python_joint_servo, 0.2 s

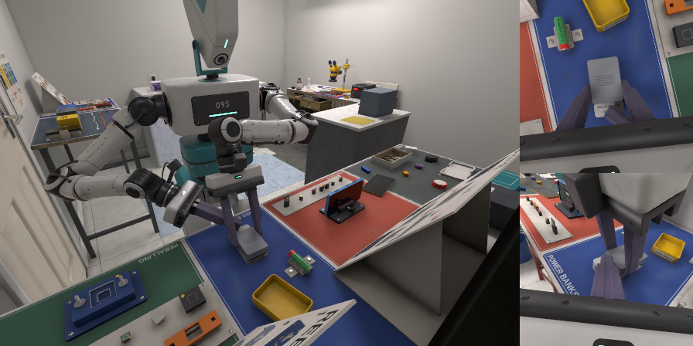R joints 17 56 -26 126 -107 39 -14, 479 -109 45, 54 74 -41, 81 -59 0, 0. L joints 81 -8 -75 74 -124 99 76, 521 -100 37, 35 1 -94, 3 -100 1, 55. Torso joints 272. Base. Camera 939 -284 457, -78 41 -48, 48 88 -1
right.servo_j([0.296, 0.985, -0.462, 2.194, -1.862, 0.674, -0.247])
right.gripper.move(0.000)
left.servo_j([1.417, -0.131, -1.302, 1.284, -2.161, 1.722, 1.334])
left.gripper.move(0.055)
torso.move(0.272)
base.move(0.000, 0.000, 0.000)

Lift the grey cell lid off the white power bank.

right.servo_j([0.285, 1.042, -0.418, 2.223, -1.824, 0.682, -0.214])
left.servo_j([1.437, -0.102, -1.278, 1.325, -2.137, 1.748, 1.325])
left.gripper.move(0.046)
